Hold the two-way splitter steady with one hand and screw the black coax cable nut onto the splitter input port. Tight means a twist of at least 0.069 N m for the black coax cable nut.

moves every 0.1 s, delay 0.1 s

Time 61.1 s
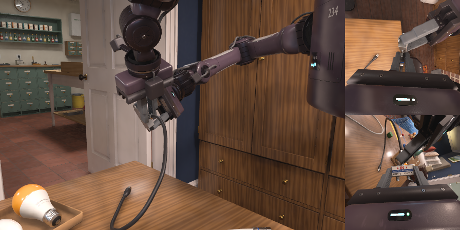C511 R485533415457529414450414496054e573490523 L488533410498588548582473551011e530468309

L500503497484507527500
L500502497484507527500
L500502498484507527500
L500502498484507527500
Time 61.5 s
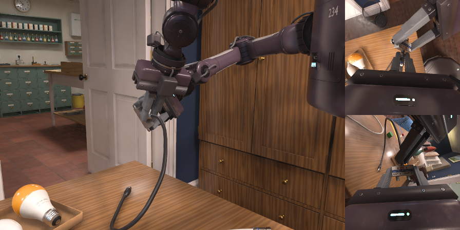C511 R485533414457529414450413496054e572490523 L487533409460587528587528540011e529457317

L500502498485506525500
L501502498486505523500e492492535
L501502498489504518500
L501502499492503513500
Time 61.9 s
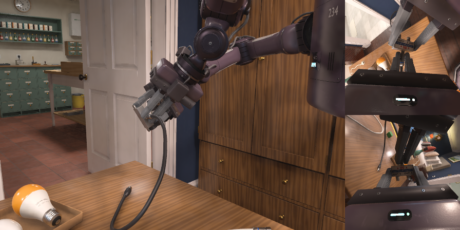C511 R484532414457529415450413496054e572490523 L486532409433572517574564523011e527451329

L502502499495501507500
hold
hold
hold
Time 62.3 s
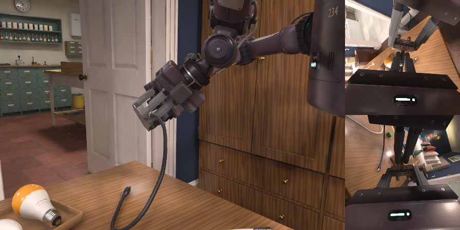C511 R484532414457529415450413496054e572490523 L486532409428568515569570519011e527450333

hold
L502500499500500500497
L502500499500500500497
hold
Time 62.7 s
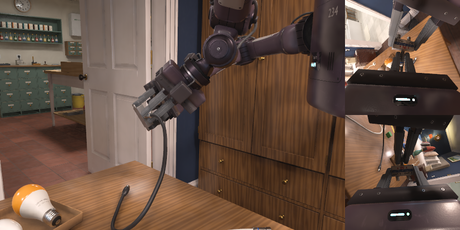C511 R484532414456528415450413496054e572490523 L486531409428567515569570518011e527450333

L502502499500499500497
L502502499500499500512
hold
L502502499501499499500
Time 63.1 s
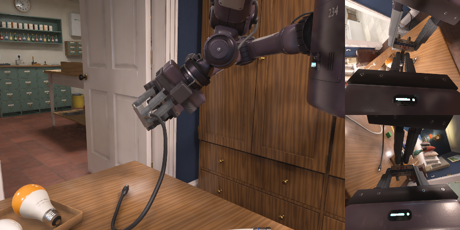C511 R484532414456528415450413496054e572490523 L486532409427567515569571518011e527450333

hold
hold
L503501501
hold
